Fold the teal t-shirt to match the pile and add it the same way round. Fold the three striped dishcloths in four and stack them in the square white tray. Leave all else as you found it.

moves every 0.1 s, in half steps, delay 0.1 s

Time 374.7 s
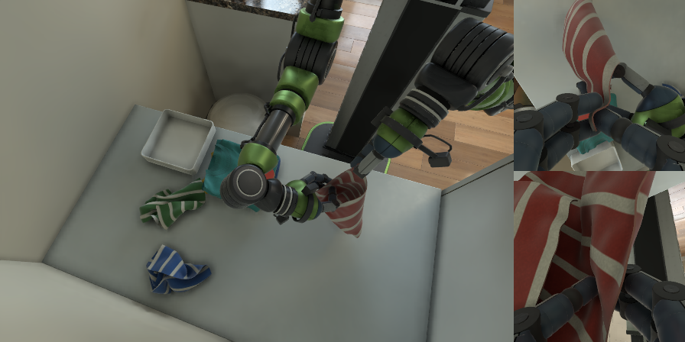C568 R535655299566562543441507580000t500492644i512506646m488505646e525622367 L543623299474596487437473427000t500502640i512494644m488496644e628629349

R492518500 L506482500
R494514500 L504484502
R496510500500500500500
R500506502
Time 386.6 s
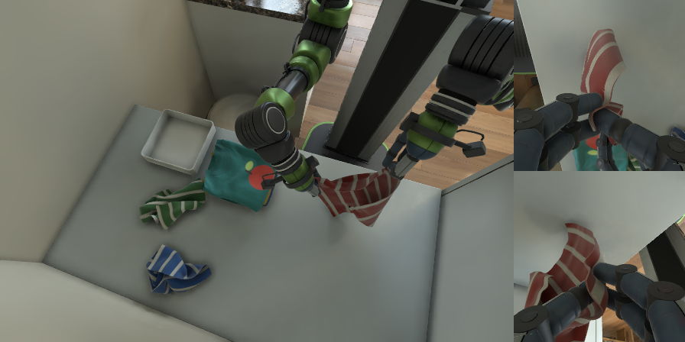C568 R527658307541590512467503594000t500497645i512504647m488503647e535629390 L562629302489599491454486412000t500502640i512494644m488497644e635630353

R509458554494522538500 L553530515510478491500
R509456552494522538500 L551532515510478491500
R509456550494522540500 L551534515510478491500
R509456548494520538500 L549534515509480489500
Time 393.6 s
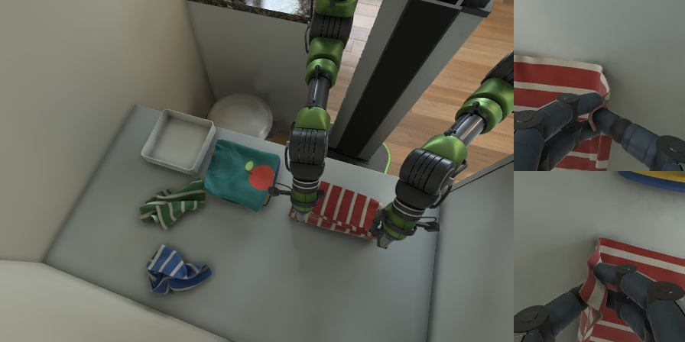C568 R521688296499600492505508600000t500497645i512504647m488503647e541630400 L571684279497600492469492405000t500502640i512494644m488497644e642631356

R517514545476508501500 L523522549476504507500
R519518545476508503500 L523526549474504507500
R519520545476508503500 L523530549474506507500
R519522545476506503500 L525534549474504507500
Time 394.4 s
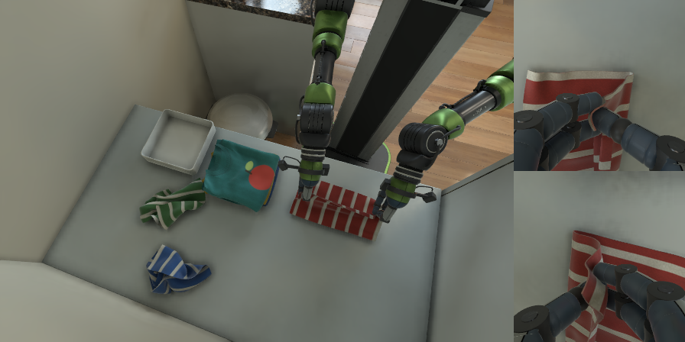C568 R526694308496595468511532594000t500497645i512504647m488503647e546628424 L577692293488594468467466412000t500502640i512494645m488497644e661628368

R516534541476500497500 L518542537480504507500
R514534537478500497500 L516540533482504507500
R510530531482502497500 L513534525486504505500
R505522524 L511524519490504503500
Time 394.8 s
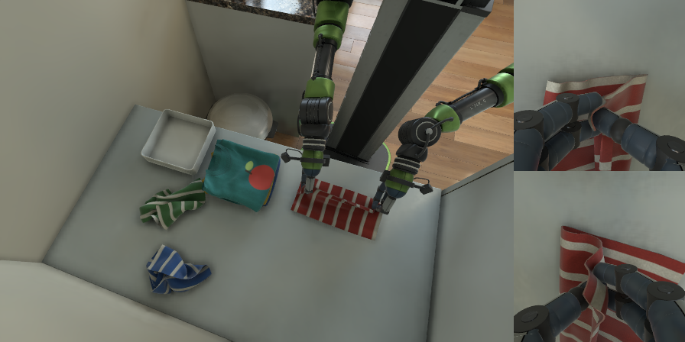C568 R529699313498590457511543589000t500497645i512504647m488503647e548626432 L579698298484590460467456416000t500502640i512494645m488497644e668626368

R503514514492502498500 L507514512494502502500
hold
hold
hold
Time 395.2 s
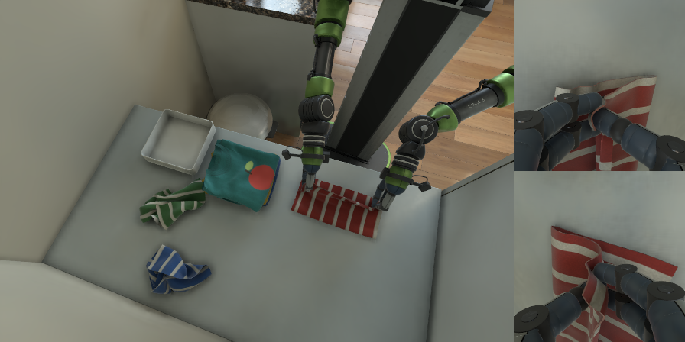C568 R530701315498588453512547587000t500497645i512504647m488503647e548625434 L580701300482588457466453418000t500502640i512494645m488497644e670626367

hold
hold
R500504506500496500500 L500502502496500500500
R500504506496490500500 L500502502492500502500
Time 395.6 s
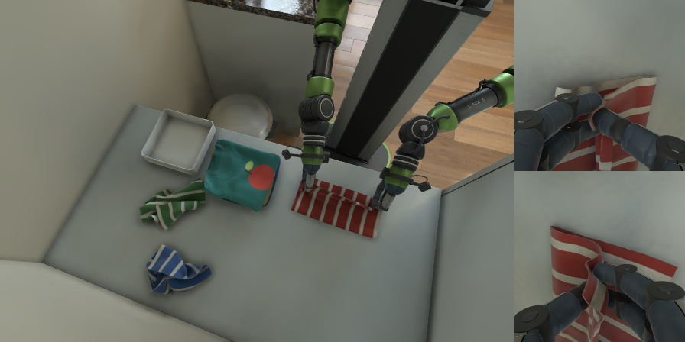C568 R530701315498588453512547587000t500497645i512504647m488503647e548625435 L580701300482588457467453418000t500502640i512494645m488497644e670626367

R500504508492484500500 L500504504488500503500
R500500506486482503500 L500502504484498505500
R500498504484480503500 L498504504484500507500
R500498504484480503500 L496502504484500507500
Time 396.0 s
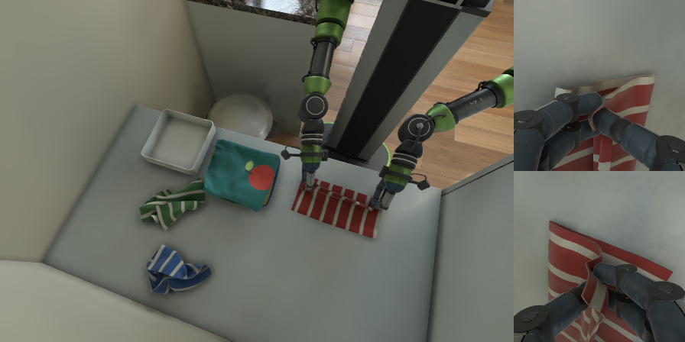C568 R530702317501586450505550586000t500497645i512504647m488503647e550625435 L580701300480585452468448421000t500502640i512494645m488497644e670626366

R500500504486484503500t500524485i500480489m500479488 L498502506486500507500t500486492i500515492m500514492
R500500506t500512493i500489494m500489494 L500500506t500496499i500507497m500505497
R500500506t500494500i500504499m500505499 L502500508t500512504i500493501m500490501
R500500508t500487501i500510500m500510500 Lt500514505i500493502m500490502
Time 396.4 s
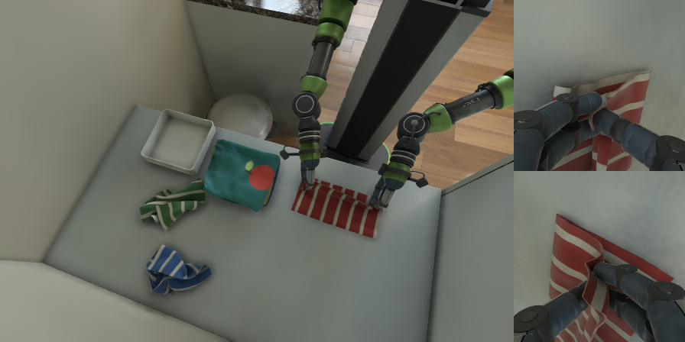C568 R530701317504583444497556583000t500497644i512504647m488504647e553625434 L580701301478581446470442425000t500502640i512493645m488495645e671626364

R500498508t500489502i500508500m500509500 L502500508t500519505i500488501m500486502
R503498510t500488501i500509500m500510500 L502500508t500508503i500495501m500494502
R503500510i500507500m500507500 L504500508t500506501i500494501m500494501
R503500510t500497500i500503500m500503500 L504500508t500501500i500498500m500499500
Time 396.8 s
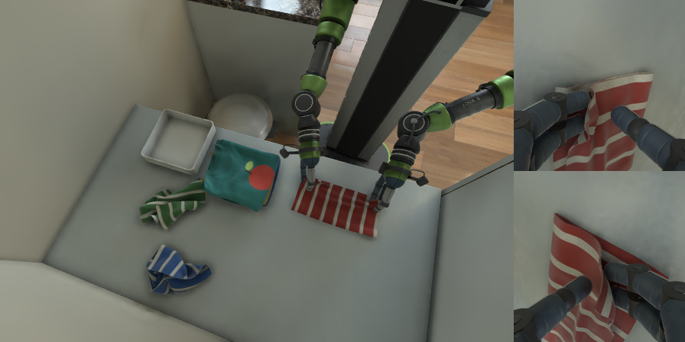C568 R530701318504583444497556583013t500484646i512514646m488514647e554624435 L580701302477581446470441425018t500519646i512484646m488483647e671626364

R502500508t500496500i500505500m500505500 L504500508t500502500i500497500m500497500
R500500508t500499500i500501500m500501500 L504500508t500500499i500499500m500499500
R503500514t500497500i500504500m500504500 L507498512t500502500i500498500m500498500
R503498524t500499500i500501500m500501500 L509498516t500501500i500499500m500499500
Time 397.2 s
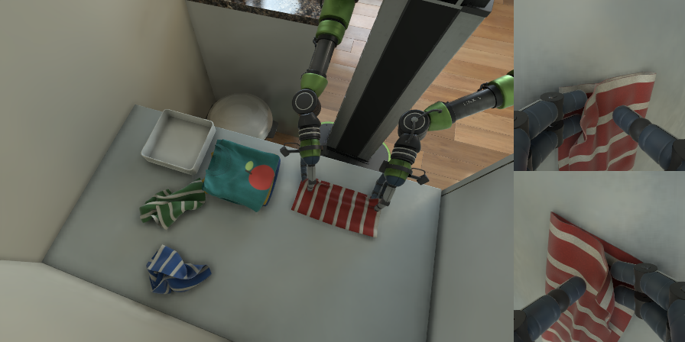C568 R531701319504583444497556583021t500480646i512518647m488518647e554624436 L581701303477581446470441425022t500520645i512481647m488481647e672625363

R506498532t500498500i500503500m500503500 L511498519t500502500i500498500m500498500
R508496536t500499500i500501500m500501500 L513498521t500501500i500499500m500499500
R508498538t500498500i500502500m500502500 L513498523t500502500i500498500m500498500
R508498538t500499500i500501500m500501500 L515496523t500501500i500499500m500499500
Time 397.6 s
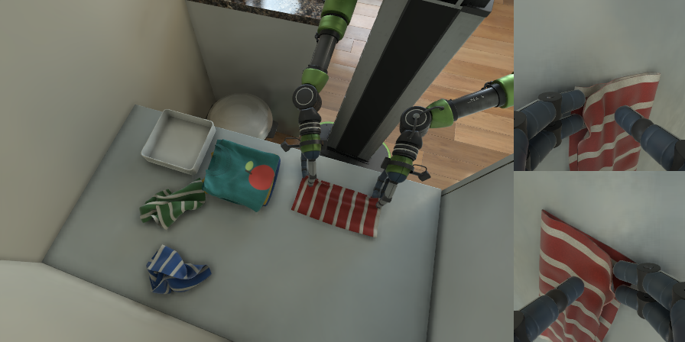C568 R532701324504583444497556583025t500478646i512520647m488520647e556623439 L582701305477581446470441425025t500522645i512479647m488479647e674625362

R508492532502496500500t500493500i500508500m500507500 L513492521t500504500i500496500m500496500
R505484524504492500500i500507500 L513486517504500498500
R507470514508486500500 L515474517506500498500
R509460512512478501500t500500499i500501500m500501500 L519462519508498496500
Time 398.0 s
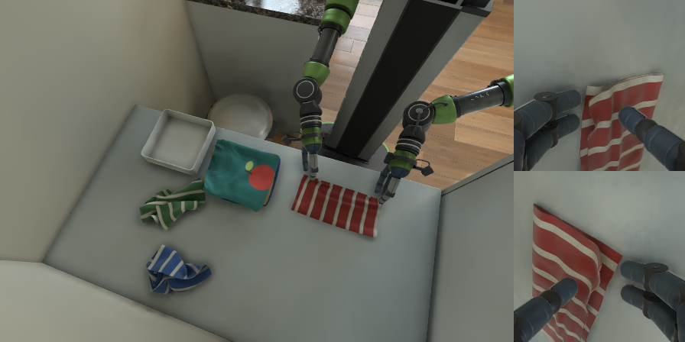C568 R533700328506583445495555583037t500472646i512527647m488526647e559621442 L584700309478581446469442425032t500525645i512476647m488476647e677624360

R510452505516472503500t500497500i500503500m500504500 L525452521510496495500
R510452501520468505500i500503500 L529448522512496495500
R512454495524466507500 L535446522512494495500
R515458489527464510500 L537448522512494495500
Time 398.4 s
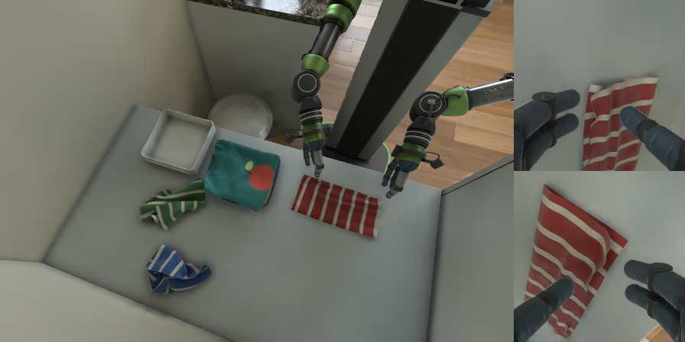C568 R535693329512588453482548586043t500469646i512529647m488530647e562620442 L588693312481584450470446421034t500526645i512475647m488475647e682621359

R519460481527462512500 L541448522512492495500
R520462473527460514500 L545448521512492497500
R522464463527460514500 L549448521510492497500
R525466454527460516500 L553450521510492495500
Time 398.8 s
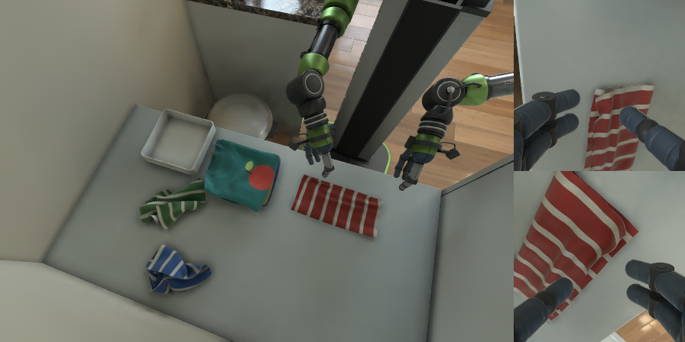C568 R538687327514594468462534586044t500469646i512530647m488531647e557623438 L595685315484588455472452417034t500526645i512475647m488475647e689618358

R525472454525464515500 L549456517510492495500
R522478459521470513500 L543464514
R516486471514480507500 L531474510506496498500
R509492483
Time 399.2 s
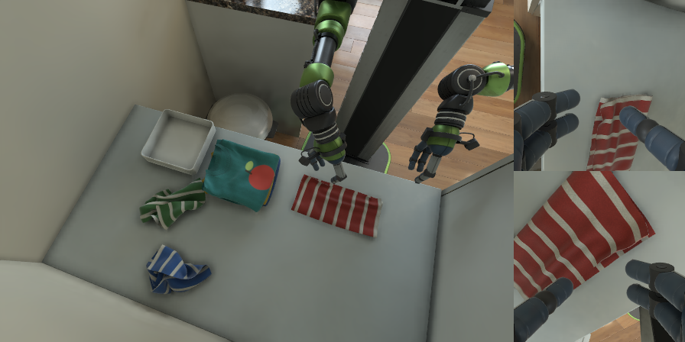C568 R541683320510598483444520580044t500469646i512530647m488531647e549627428 L602678318487590459474457414034t500526645i512475647m488475647e697613356

hold
hold
hold
hold
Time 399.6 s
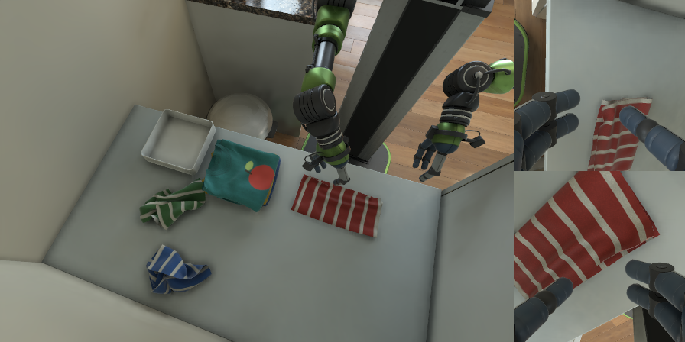C568 R542682319510598486441517579044t500469646i512530647m488531647e547628424 L604677318488591460474458413034t500526645i512475647m488475647e698612356

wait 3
R498500500 L498500500
hold
hold
L498500500
hold
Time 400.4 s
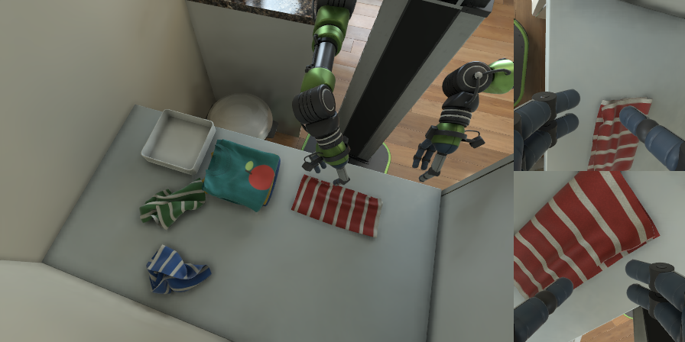C568 R542682319510598486441518579044t500469646i512530647m488531647e547628424 L604677318488591460474458413034t500526645i512475647m488475647e698612356

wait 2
R508502496502496502500t500497500i500503500m500502500
R517506487502492504500
R535514476504484506500
R548520465504478506500
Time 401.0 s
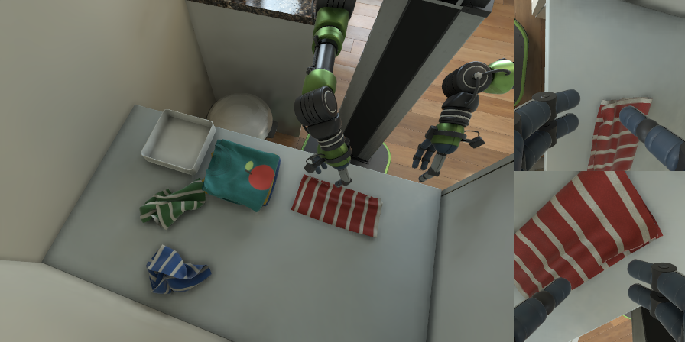C568 R543683317509599487439516578048t500467646i512532647m488532647e547628423 L604677318488591460474458413034t500526645i512475647m488475647e698612356

R558524459506474508500
R561526454506472508500
R563526452507470510500
R565526452506470508500
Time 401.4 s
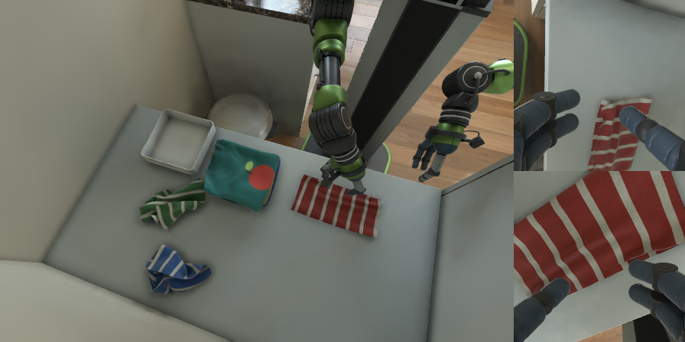C568 R552687311507599491429511569049t500466646i512533647m488532647e543630415 L604677318488591460474458413034t500526645i512475647m488475647e698612356

R565526452506470508500
R565526454506470508500
R565526454506470508500
R565526454506470508500
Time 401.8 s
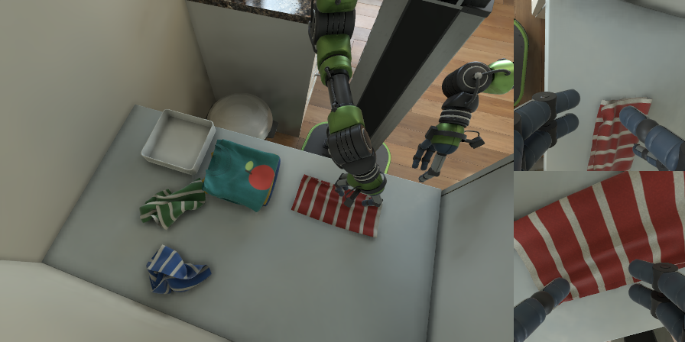C568 R562691304503600496418505557049t500466646i512533647m488532647e542631404 L604677318488591460474458413034t500526645i512475647m488475647e698612356

R565526452506472508500
R563526454506472508500
R554520463504476508500
R540516472504482506500
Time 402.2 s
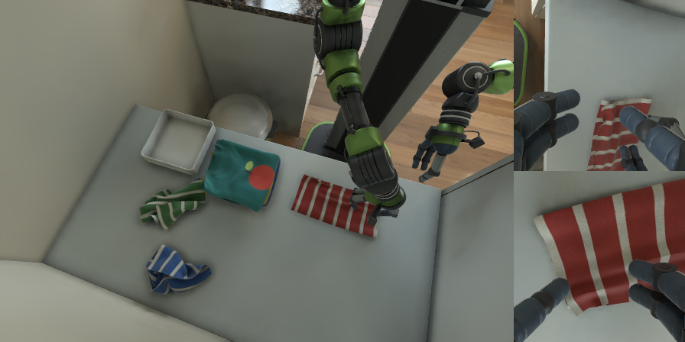C568 R572695296499600500410499544049t500466646i512533647m488532647e544630391 L604677318488591460474458413034t500526645i512475647m488475647e698612356

R525508485502488504500
hold
hold
hold
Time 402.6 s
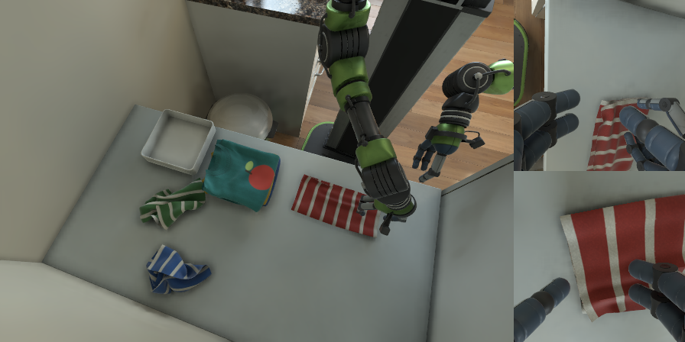C568 R576697293496600501408496538049t500466646i512533647m488532647e546628384 L604677318488591460474458413034t500526645i512475647m488475647e698612356

hold
R500510502
R498520502500496500500
R498532502
R498536502500494500500
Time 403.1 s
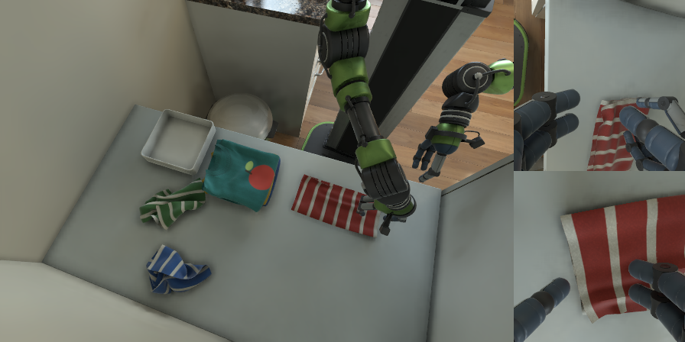C568 R576698293496600501407496537049t500466646i512533647m488532647e546628383 L604677318488591460474458413034t500526645i512475647m488475647e698612356

R498538502
R500534502
R500524502
hold
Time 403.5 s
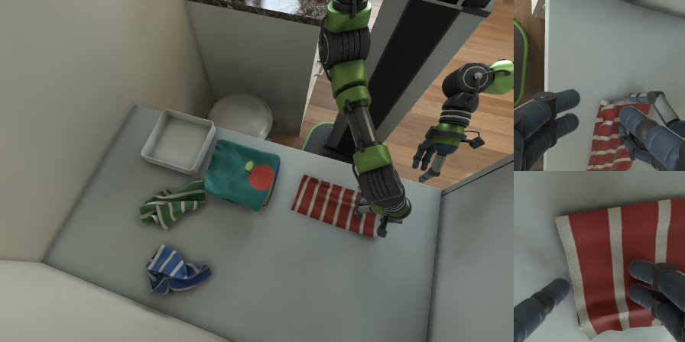C568 R576704293496600501406496535049t500466646i512533647m488532647e546628381 L604677318488591460474458413034t500526645i512475647m488475647e698612356

hold
R498508504500500500500
hold
Rt500498501
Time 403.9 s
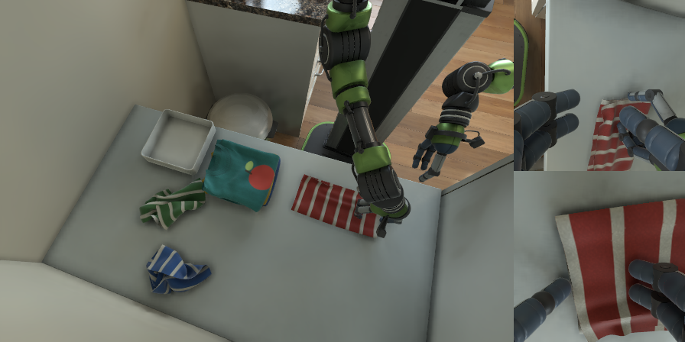C568 R576705293497600501406497535048t500467645i512533647m488533647e546628381 L604677318488591460474458413034t500526645i512475647m488475647e698612356

Rt500499501
R496508504t500503500i500497500m500497500
R494508504t500508499i500493499m500493499
R492508504t500516496i500487497m500487497
R490508507t500525492i500481495m500480495
Rt500526490i500479494m500479494
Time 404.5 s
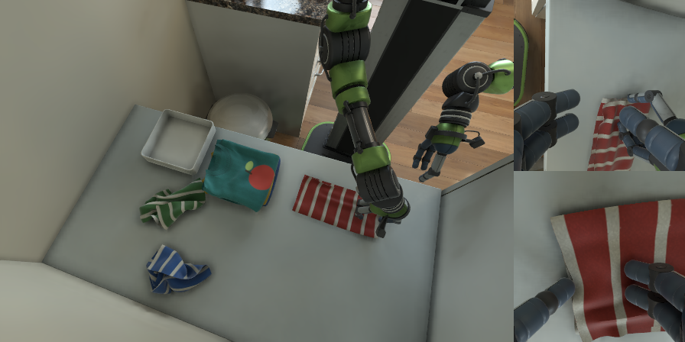C568 R576705293497600501406497535036t500474644i512527646m488527646e546628381 L604677318488591460474458413034t500526645i512475647m488475647e698612356

R492502504500500502500t500514495i500487497m500487497
R494500504t500502502i500496501m500496501
R494498504500500502500t500496504i500500502m500500502
R492500504t500494504i500503502m500503502
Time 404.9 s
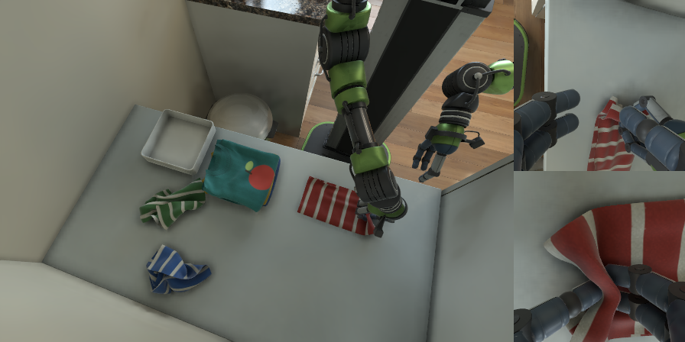C568 R575706294496600501406496535000t500494638i512511642m488510642e546628382 L604677318488591460474458413034t500526645i512475647m488475647e698612356

R492500504t500489505i500507503m500508503
R492502504t500487505i500510504m500511504
R492502506500500502500t500491503i500508503m500509503
R492504506t500492503i500506503m500506503
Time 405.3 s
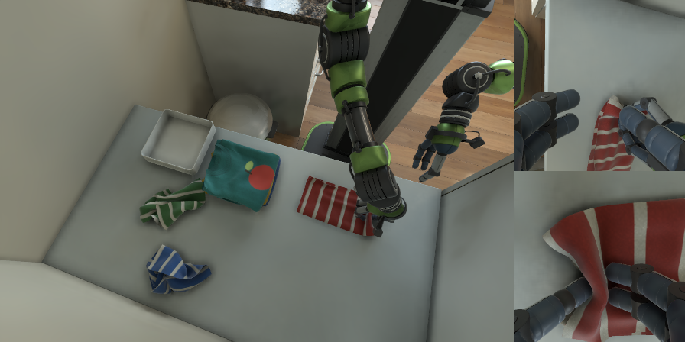C568 R574705294496600501406496535013t500485643i512515645m488515645e546628382 L604677318488591460474458413034t500526645i512475647m488475647e698612356

R492506506t500495502i500503501m500504501
R492506506502500502500t500503500i500497500m500497500
R492508506t500510496i500491497m500492497
Rt500514494i500488496m500488496
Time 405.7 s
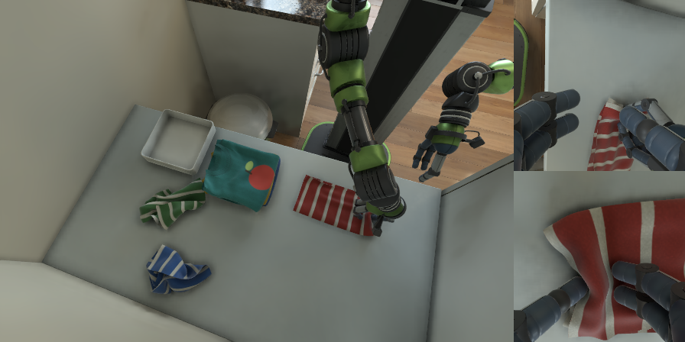C568 R573705294495600501406495535020t500481645i512519646m488519646e545628382 L604677318488591460474458413034t500526645i512475647m488475647e698612356

Rt500511496i500491497m500491497
R498502504t500502500i500497500m500497500
Rt500498502i500501501m500501501
Rt500497503i500502502m500502502
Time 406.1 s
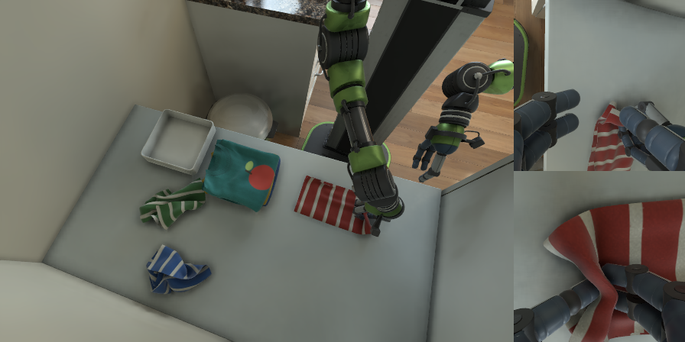C568 R572706294494600502406494535000t500492641i512510643m488510643e545628382 L604677318488591460474458413034t500526645i512475647m488475647e698612356

Rt500496503i500503502m500503502
hold
hold
hold
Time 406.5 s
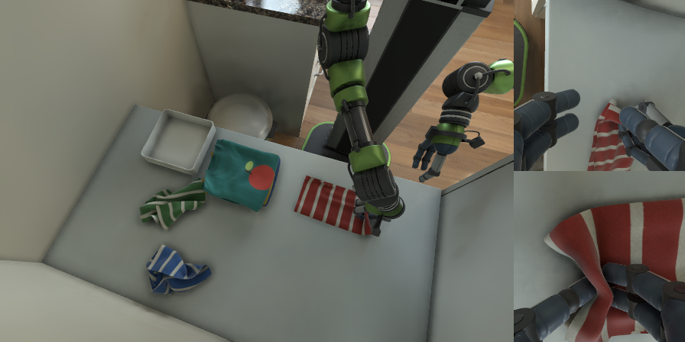C568 R572705294494600502406494535004t500490643i512511645m488511645e545628382 L604677318488591460474458413034t500526645i512475647m488475647e698612356

Rt500497501
R498504504500500502500i500502501m500502501
R496504504t500496502i500503502
R494504506t500496502m500503502
R492504506502500504500t500500502i500499502m500500502
R492506506t500501502i500497501m500498501
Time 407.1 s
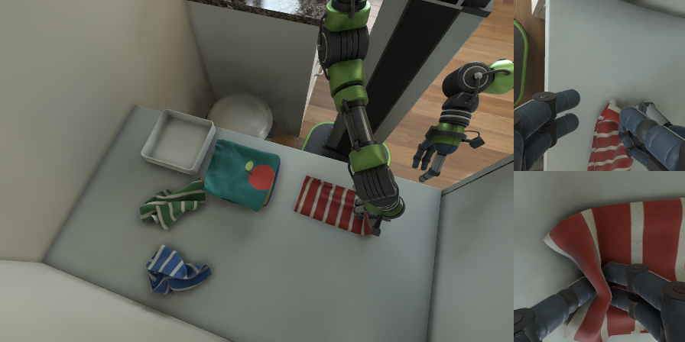C568 R572705294494600502407494535006t500488644i512512646m488512646e545628382 L604677318488591460474458413034t500526645i512475647m488475647e698612356

R490510507502500506500t500502501i500496500m500497500
R490510507502500506500t500504500i500495500m500496500
R488510509502500508500t500504500i500495500m500496500
Ri500495500m500496500
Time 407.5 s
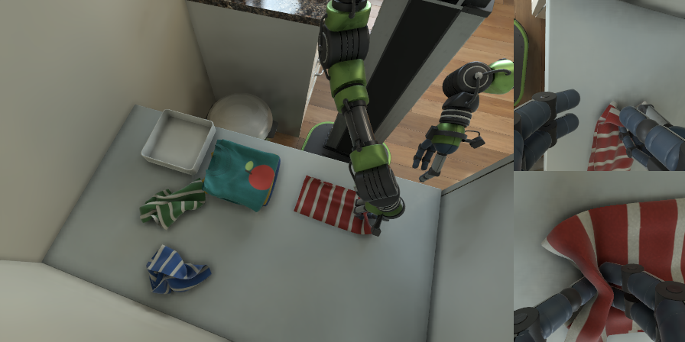C568 R571705294491600502407491535001t500491645i512508647m488509646e545628382 L604677318488591460474458413034t500526645i512475647m488475647e698612356

Rt500499501i500494500m500495500
Rt500499500i500494499m500495500
R494512506i500498499m500494500
R494512506502500502500m500493499
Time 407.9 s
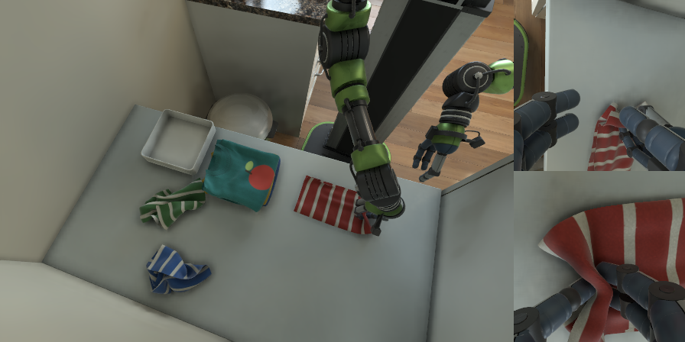C568 R571705295490599503407489535000t500489645i512505648m488506647e546628382 L604677318488591460474458413034t500526645i512475647m488475647e698612356

Rt500511496i500490496m500491496
Rt500522489i500481491m500484491
Rt500530482i500475486m500478486
hold
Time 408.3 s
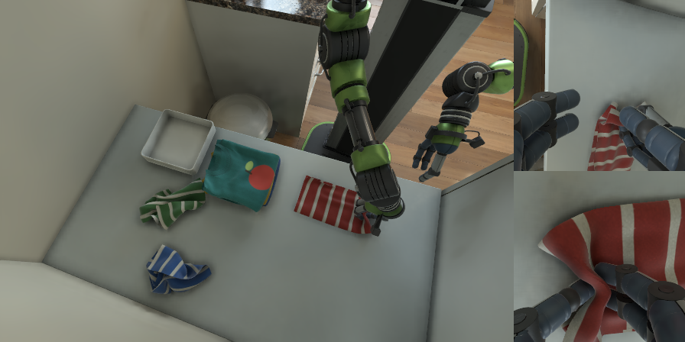C568 R570705295489599503407489535000t500490645i512504647m488504646e546628382 L604677318488591460474458413034t500526645i512475647m488475647e698612356

hold
Rt500528483
R496508506
R494500506500498498500
R492490506500498492500
R486474507497500488500
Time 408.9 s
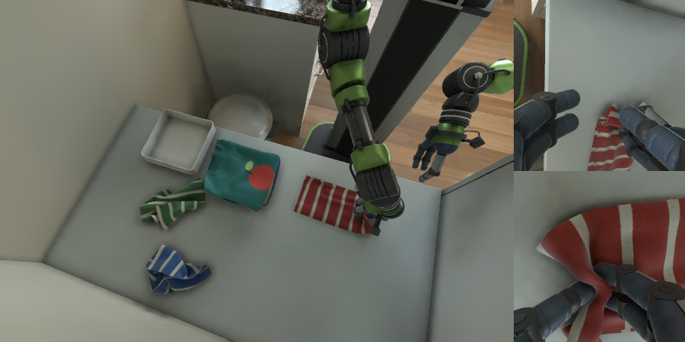C568 R570705295489599503407489535000t500490644i512504646m488503646e546628382 L604677318488591460474458413034t500526645i512475647m488475647e698612356

R482462507495500484500
R479454509493500482500
R477456509493500480500
R473462512493500482500
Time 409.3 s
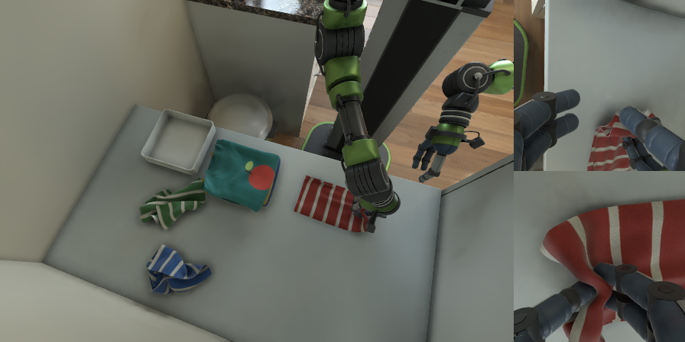C568 R568700296498600501406498535000t500490644i512504646m488503646e544629386 L604677318488591460474458413034t500526645i512475647m488475647e698612356

R471466512493502482500
R465470514493502484500
R461472516493502484500m500479488
R457474519493502484500
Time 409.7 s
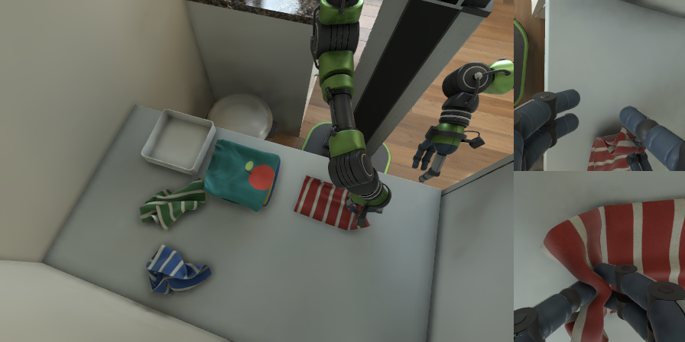C568 R563694297507600497407508535000t500490644i512504646m488503646e542630390 L604677318488591460474458413034t500526645i512475647m488475647e698612356

R457478521495502486500
R461484516495502488500
R469488514498500492500
R480494509
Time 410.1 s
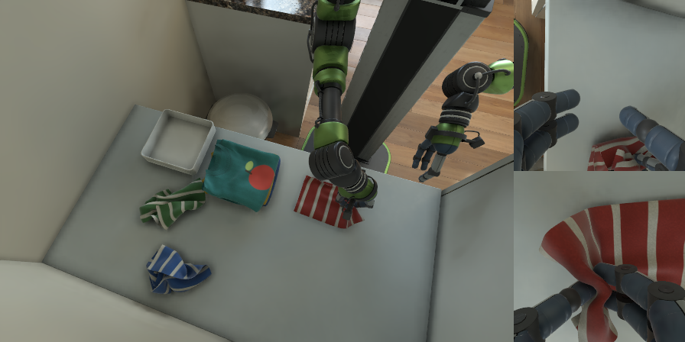C568 R557691300514599494408516536000t500490644i512504646m488503646e541630395 L604677318488591460474458413034t500526645i512475647m488475647e698612356

R490496505500500498500
hold
hold
R500500502
hold
